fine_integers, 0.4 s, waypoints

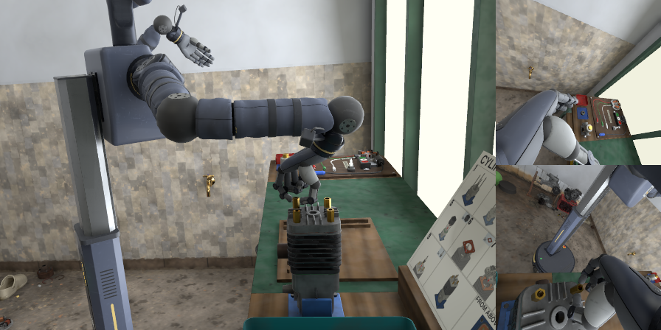R 222 -609 246, 0 0 -100, -37 93 0, 9, tips 17 30 107, 18 64 108, 6 43 74, -10 40 66, -22 40 59. L 478 371 555, 64 -54 -54, -44 -84 32, 96, tips 15 12 123, 21 -106 124, 4 -106 125, -13 -107 122, -28 -104 102. Base. Camera -273 -1347 576, 45 86 -26, 88 -48 -7
22207,-60887,24552,5838,-30833,-38,896,1725,2971,10660,1759,6415,10762,605,4319,7416,-969,3986,6570,-2152,3955,5914,47803,37063,55510,23647,-3783,11123,9600,1504,1197,12309,2112,-10564,12424,395,-10617,12530,-1256,-10691,12154,-2815,-10437,10222,0,0,0

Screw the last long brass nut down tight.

22286,-60884,24538,5792,-30843,-30,270,1727,3181,10581,1803,5903,10706,570,4330,7389,-972,3977,6567,-2141,3962,5839,47877,37072,55470,23648,-3780,11115,9600,1503,1195,12310,2112,-10563,12425,395,-10616,12531,-1257,-10692,12153,-2816,-10436,10223,-4,-2,2
